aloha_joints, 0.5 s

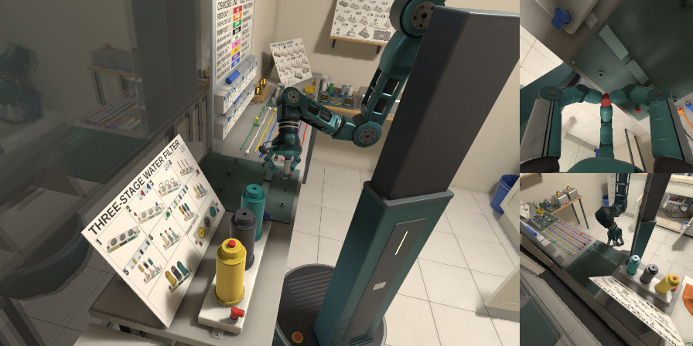R joints -70 0 114 43 -112 102, 113 291 129, 1 0 -100, 97 -24 1, 11, tips 0 -15 135, 12 7 135, -11 6 136. Torso joints 839. Base. Camera -634 664 697, 77 -30 -56, -31 -95 9
[-1.222, 0.008, 1.982, 0.748, -1.954, 1.772, 0.08, 0.000, -0.015, 0.135, 0.012, 0.007, 0.135, -0.011, 0.006, 0.136, 0.839, 0.000, 0.000, 0.000]

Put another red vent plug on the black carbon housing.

[-1.514, 0.221, 1.957, 0.730, -1.909, 2.114, 0.00, 0.000, -0.013, 0.134, 0.009, 0.004, 0.133, -0.006, 0.002, 0.133, 0.839, 0.000, 0.000, 0.000]
